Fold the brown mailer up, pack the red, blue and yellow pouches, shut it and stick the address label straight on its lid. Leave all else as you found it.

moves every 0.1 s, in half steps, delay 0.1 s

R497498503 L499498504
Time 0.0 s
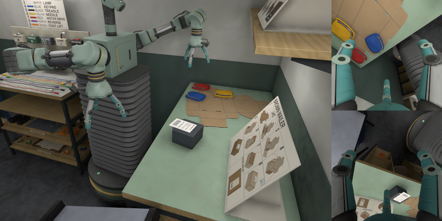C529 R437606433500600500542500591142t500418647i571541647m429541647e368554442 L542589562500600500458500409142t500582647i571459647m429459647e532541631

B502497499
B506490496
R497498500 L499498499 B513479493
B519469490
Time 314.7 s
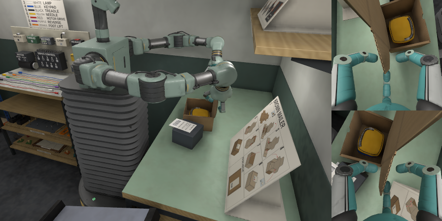C529 R562614477511582556593512464044t500470633i526515632m474515632e488570421 L572614542494582443401488494044t500530633i526485632m473485633e519571619

Rt500506500i496498500m504497500 Lt500495500i496502500m500501500
Rt500505500i496497500m504497500 Lt500497500i496502500
Rt500504500i496497500m504497500 Lt500497500i496502500
Rt500503500i496498500m504498500 Li496503500
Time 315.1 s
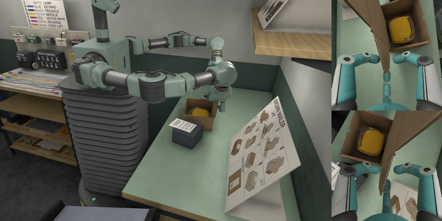C529 R562614477511582556593512464032t500476633i521512632m479512632e488570421 L572614542494582443401488494036t500523633i521488633m473485633e519571619

Rt500503500i496498500m504498500 Lt500498500i496503500
Rt500503500i496498500m504498500 Lt500498500i496503500
Rt500504500i496498500m504498500 Lt500498500i496502500
Rt500504500i496498500m504498500 Lt500497500i496502500
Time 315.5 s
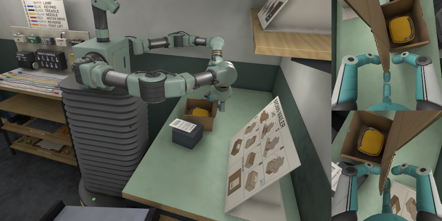C529 R562614477511582556593512464023t500479633i516510632m484509632e488570421 L572614542494582443401488494030t500521633i516491633m473485633e519571619

Rt500504500i496498500m504498500 Lt500497500i495502500
Rt500504500i496497500m504498500 Lt500497500i495502500
Rt500504500i496497500m504497500 Lt500497500i495503500
Rt500505500i496497500m504497500 Lt500497500i495503500
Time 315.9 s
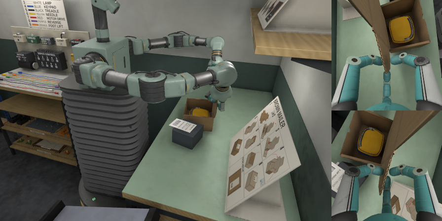C529 R562614477511582556593512464013t500484633i512507632m488507633e488570421 L572614542494582443401488494025t500517633i511493633m473485633e519571619

Rt500505500i496498500m504497500 Lt500497500i495503500
Rt500499499i496498500m505497500 Lt500496500i495503500
Ri496498500m505497499 Lt500496500i500500499
Ri496497500m505496499 Lt500496500
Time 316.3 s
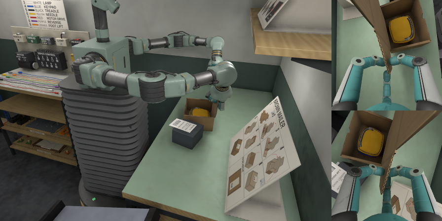C529 R562614477511582556593512464005t500486633i507504633m492505634e488570421 L572614542494582443401488494018t500513633i506496633m473485633e519571619

Rt500506497i495497496m505496495 Lt500500499i498501499m501500500
Rt500514492i487493487m514492486 Lt500494495i488508491m512506494
Rt500520486i479489477m522488476 Lt500488489i479513481m521512486
Rt500520484i478488475m522487474 Lt500482485i476515474m524514481
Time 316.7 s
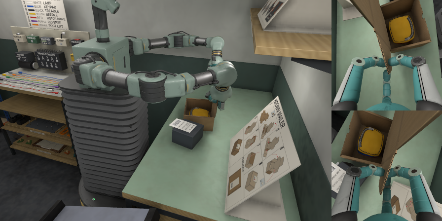C529 R562615477511582556593512464001t500488632i506503632m495504632e488570421 L572614542494582443401488494011t500511632i504496632m480488630e519571619

Rt500520484m523486474 Li480516476m515509489
Ri478487475 Lt500481485i481517477m513507493
Li481518477
hold
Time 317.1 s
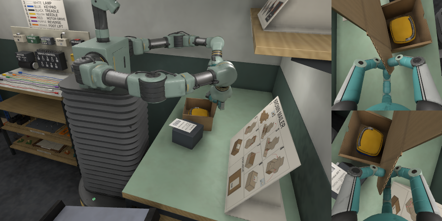C529 R562615478511582556593512464000t500489632i505504632m495504632e488570421 L571614542494582443401489495003t500510632i500495631m488493626e519571618

Lt500481484m513507490
hold
hold
Li482519476
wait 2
R490496499501514510500 L489498500501484513500
R484496501504528521500 L479496498503470525500
R479496504506538528500 L472496497506460534500t500481483i482520476
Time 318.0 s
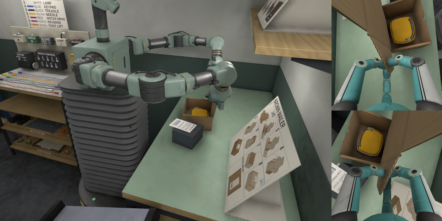C529 R561614478511582556591514461000t500489632i505504632m495504632e488570421 L571614542493582443402485491003t500510632i500495632m488493627e519570619

R477496506507540530500 L467496496506458537500
R477496508507542530500 L468496493504456535500
R479496510507544530500 L468494490506456534500
R477496514507546530500 L465496487504456533500i484521477
